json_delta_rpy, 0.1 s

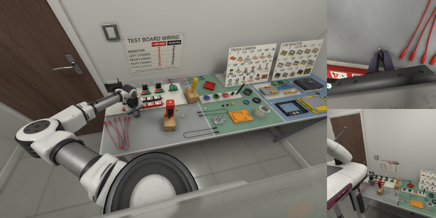R 713 78 12, 0 0 -100, -38 92 0, 15. Base. Head -11 52. Camera 243 -15 654, 60 -12 -79, -20 -98 0

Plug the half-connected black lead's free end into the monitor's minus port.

{"arm": {"grip": 0.00}}
